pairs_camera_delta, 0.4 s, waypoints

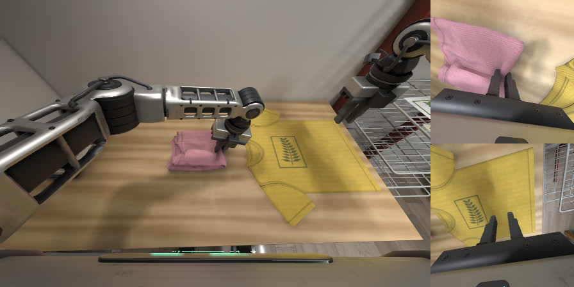R 382 -73 453, 0 58 81, 100 -2 2, 24. L 17 20 535, -31 56 77, 95 17 27, 11. Base. Head 0 54. Camera 1283, 0 -58 -81

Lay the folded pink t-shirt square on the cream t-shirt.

R: position x=+0 y=+0 z=+0 | L: position x=-3 y=+1 z=+0 rotation rx=+0.0 ry=+0.1 rz=-0.1 grip=-5 | base forward=+0 left=+0 turn_left=+0.0
